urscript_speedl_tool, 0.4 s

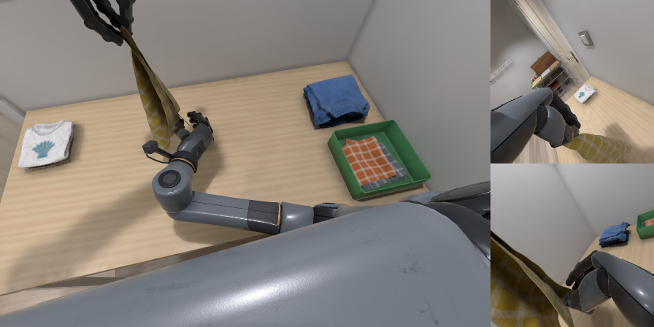R -158 486 382, -48 34 81, 85 -2 52, 13, tips 17 32 124, 25 61 125, 6 61 125, -14 61 121. L -222 246 400, 0 100 0, 100 0 4, 0, tips 15 -40 123, 23 -47 124, 6 -52 126, -13 -48 121. Base. Camera 667, 0 89 46, 100 0 0

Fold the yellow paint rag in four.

speedl(in_tool([0.001, 0.000, 0.004, 0.00, 0.00, 0.00]), a=5) # right
rq_move(255) # right
set_thumb([0.000, 0.018, -0.001]) # right
set_index([-0.004, -0.018, 0.000]) # right
set_middle([0.000, -0.018, 0.000]) # right
set_ring([0.004, -0.018, 0.000]) # right
speedl(in_tool([0.000, 0.000, 0.000, 0.00, 0.00, 0.00]), a=5) # left
rq_move(255) # left
set_thumb([0.000, 0.000, 0.000]) # left
set_index([0.000, 0.000, 0.000]) # left
set_middle([0.000, 0.000, 0.000]) # left
set_ring([0.000, 0.000, 0.000]) # left
set_base([0.000, 0.000, 0.000])
